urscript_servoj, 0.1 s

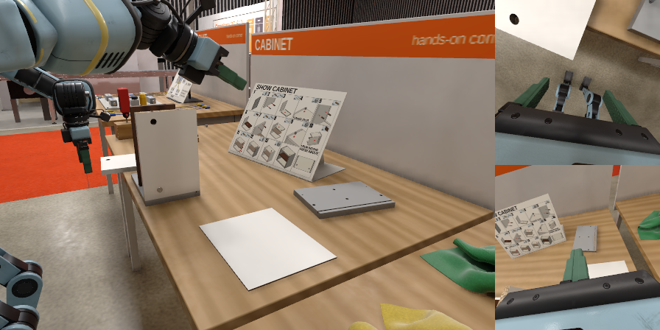R joints 96 76 -65 116 51 -51 45, 596 -389 1083, 86 7 -51, 8 -100 0, 0. L joints 76 29 -82 130 55 -102 99, 306 87 814, 2 1 -100, 9 -100 -1, 102. Torso joints 428. Base. Camera 305 -966 1139, 45 83 -33, 88 -47 1
servoj([1.6841, 1.3342, -1.1316, 2.0231, 0.8958, -0.8916, 0.7898]) # right
rq_move(255) # right
servoj([1.3255, 0.5121, -1.4265, 2.2652, 0.9674, -1.7884, 1.7352]) # left
rq_move(19) # left
set_torso([0.428])
set_base([0.000, 0.000, 0.0000])

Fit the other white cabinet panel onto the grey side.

servoj([1.6842, 1.3337, -1.1317, 2.0233, 0.8950, -0.8925, 0.7897]) # right
servoj([1.3087, 0.5256, -1.5423, 2.3390, 0.8054, -1.8042, 1.7112]) # left
rq_move(112) # left
